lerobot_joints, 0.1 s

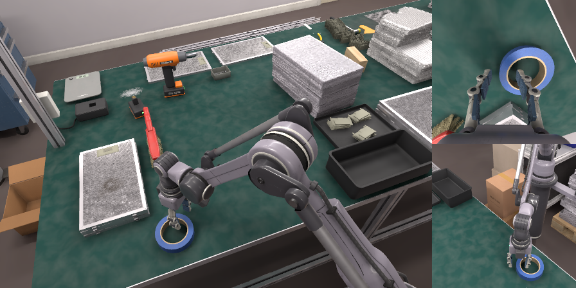R joints -32 46 140 0 90 -14, 432 268 796, -1 0 -100, -72 69 0, 52. Camera -21 269 1544, 67 -19 -72, -33 -94 -6
{"j1.pos": -31.7, "j2.pos": 46.4, "j3.pos": 140.5, "j4.pos": 0.2, "j5.pos": 90.3, "j6.pos": -14.3, "grip.pos": 49}

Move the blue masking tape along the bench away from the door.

{"j1.pos": -31.7, "j2.pos": 41.1, "j3.pos": 134.9, "j4.pos": 0.2, "j5.pos": 90.3, "j6.pos": -14.3, "grip.pos": 87}
